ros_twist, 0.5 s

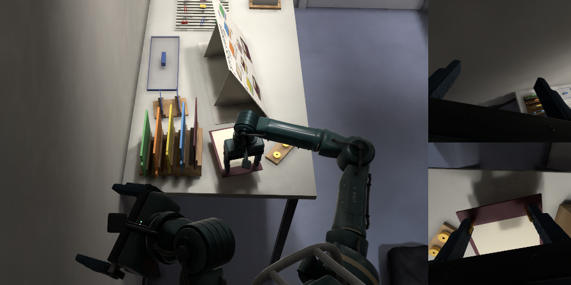R 436 -464 82, 1 -1 -100, 71 70 0, 84. L 411 91 651, 85 4 -52, 16 -97 17, 110. Base. Camera 99 300 1331, 29 -51 -81, -86 -51 1

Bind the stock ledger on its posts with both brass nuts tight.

right_twist: {linear: {x: -0.074, y: -0.093, z: 0.001}, angular: {x: 0.00, y: 0.01, z: 1.10}}
right_gripper: {position: 0.076}
left_twist: {linear: {x: 0.000, y: 0.000, z: 0.000}, angular: {x: 0.00, y: 0.00, z: 0.00}}
left_gripper: {position: 0.110}
cmd_vel: {linear: {x: 0.000, y: 0.000}, angular: {z: 0.000}}
